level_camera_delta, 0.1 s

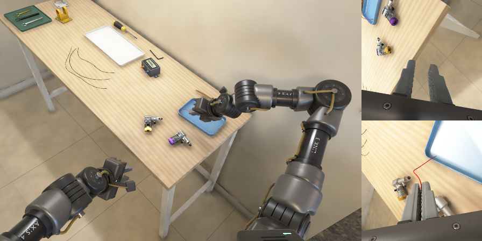R 121 794 697, -48 74 47, 84 54 1, 4. L -108 782 406, 35 74 57, -28 66 -69, 22. Camera 920, 7 77 63, 100 -9 0

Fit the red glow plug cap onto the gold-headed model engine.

R478492459480491527496 L517474512516496484500
